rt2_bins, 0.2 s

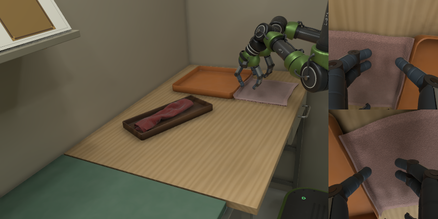R 407 -219 65, 0 1 -100, -98 19 0, 40, tips 0 -29 145, 12 28 146, -12 28 146. L 414 -58 67, 0 0 -100, 100 -3 0, 40, tips 0 30 145, 12 -28 146, -12 -28 147. Base. Camera 34 1233 593, 49 -76 -42, -86 -50 -10

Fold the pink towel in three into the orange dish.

0 128 128 128 128 128 128 175 128 128 128 128 128 128 128 128 128 128 128 128 128 128 128 174 128 128 128 128 128 128 128 128 128 128 106 128
